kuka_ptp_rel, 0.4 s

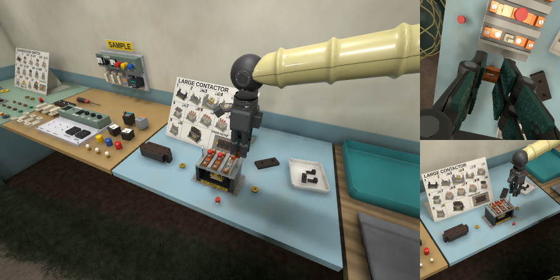R joints 127 22 69 111 -59 -74 -3, 595 68 202, 0 -1 -100, 99 -14 0, 19. Torso joints 566. Base. Camera 133 25 578, 76 23 -60, 29 -96 0

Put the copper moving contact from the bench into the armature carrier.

PTP_REL {A1 -3.13, A2 -3.74, A3 -1.56, A4 -3.48, A5 -2.15, A6 2.28, A7 -0.02}
GRIP(11.5)
SET_base({forward -0.1, left 0.0, turn_left -0.06})
